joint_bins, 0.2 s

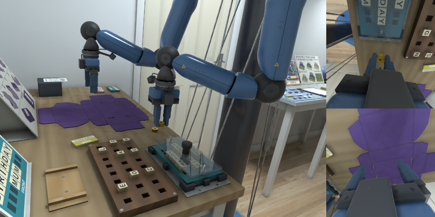R joints 10 9 104 0 -113 -10, 476 -284 111, 0 0 -100, 0 -100 0, 94. L joints -39 -11 117 0 -106 124, 300 34 61, 0 -1 -100, 100 -9 0, 25. Torso joints 790. Base. Camera 663 676 369, -47 -82 -33, -88 46 9

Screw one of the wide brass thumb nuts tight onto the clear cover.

128 128 128 128 128 128 255 150 117 149 128 117 128 0 128 128 128 128
